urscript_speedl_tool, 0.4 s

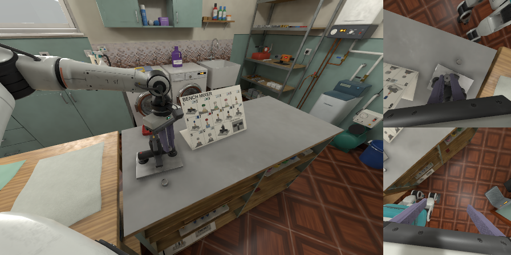R 391 122 -9, 0 100 0, 92 0 -38, 128. L -93 382 363, 1 100 0, -62 1 -78, 19. Base. Head 22 38. Camera 553, 0 61 79, 100 0 0

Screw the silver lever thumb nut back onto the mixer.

speedl(in_tool([0.000, 0.000, 0.000, 0.00, 0.00, 0.00]), a=5) # right
rq_move(0) # right
speedl(in_tool([-0.198, -0.021, -0.068, -0.01, -0.01, -1.02]), a=5) # left
rq_move(254) # left
set_base([0.000, 0.000, 0.000])
set_head([0.00, 0.00])
